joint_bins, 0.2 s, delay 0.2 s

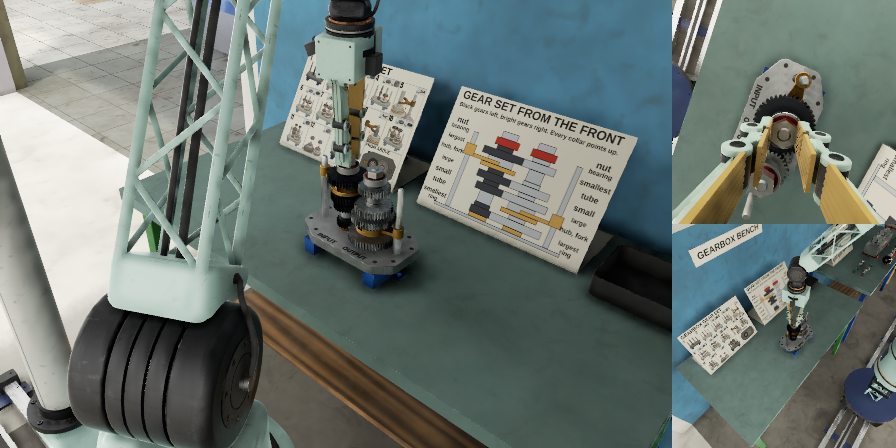R joints -29 31 107 0 42 104, 658 348 244, 0 0 -100, 97 26 0, 29. Torso joints 155. Camera -160 -394 798, 61 57 -55, 69 -73 0

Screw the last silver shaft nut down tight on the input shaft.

128 128 128 128 128 191 28 128
